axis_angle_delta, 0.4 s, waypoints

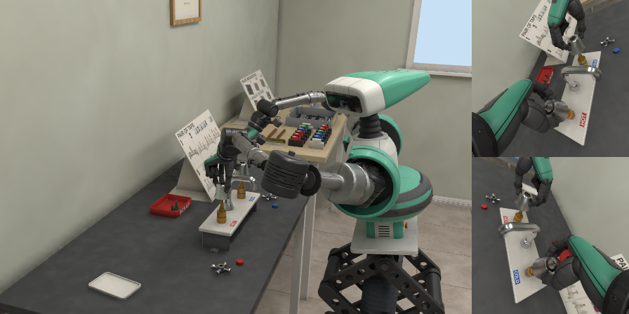R 489 -103 198, 0 0 -100, 71 71 0, 34, tips 15 21 124, 24 70 126, 6 71 125, -10 42 56, -22 41 51. L 488 107 198, -1 0 -100, -71 71 0, 34, tips 15 -21 124, 25 -69 126, 6 -71 126, -10 -42 56, -22 -42 51. Base. Camera -2 1510 812, 29 -90 -33, -95 -31 2

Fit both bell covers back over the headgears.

right position: -0.1 0.0 -4.2; gripper: 1.9; thumb: 0.1 1.8 -0.4; index: -0.1 -0.9 -0.2; middle: 0.0 -0.8 -0.3; ring: 0.0 0.0 0.0; little: 0.0 0.0 0.0
left position: 0.1 -0.1 -4.2; gripper: 1.9; thumb: 0.1 -2.0 -0.5; index: -0.2 1.0 -0.2; middle: 0.0 1.1 -0.3; ring: 0.0 0.0 0.0; little: 0.1 0.1 0.1
base: 0.0 0.0 0.0
